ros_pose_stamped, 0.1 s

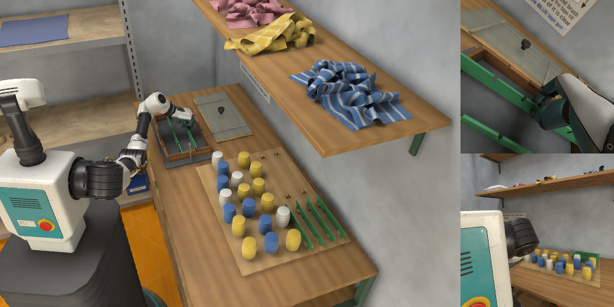R 678 -287 64, 8 -9 -99, 46 -88 12, 0, tips 16 40 123, 23 52 125, 6 52 125, -10 42 57, -21 38 54. Base. Camera -713 -611 1116, 76 6 -65, 9 -100 0
pose: {position: {x: 0.6781, y: -0.2873, z: 0.0639}, orientation: {x: 0.969, y: 0.241, z: 0.026, w: 0.054}}
gripper: {position: 0.0000}
thumb: {thumb_x: 0.0155, thumb_y: 0.0395, thumb_z: 0.1232}
index: {index_x: 0.0228, index_y: 0.0525, index_z: 0.1251}
middle: {middle_x: 0.0060, middle_y: 0.0517, middle_z: 0.1248}
ring: {ring_x: -0.0103, ring_y: 0.0420, ring_z: 0.0567}
little: {little_x: -0.0205, little_y: 0.0380, little_z: 0.0539}
base: {forward: 0.0000, left: 0.0000, turn_left: 0.000}

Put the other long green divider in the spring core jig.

pose: {position: {x: 0.6782, y: -0.2873, z: 0.0578}, orientation: {x: 0.969, y: 0.241, z: 0.026, w: 0.054}}
thumb: {thumb_x: 0.0202, thumb_y: 0.0736, thumb_z: 0.1048}
index: {index_x: 0.0192, index_y: 0.0348, index_z: 0.1165}
middle: {middle_x: 0.0048, middle_y: 0.0350, middle_z: 0.1142}
ring: {ring_x: -0.0106, ring_y: 0.0422, ring_z: 0.0560}
little: {little_x: -0.0197, little_y: 0.0378, little_z: 0.0539}
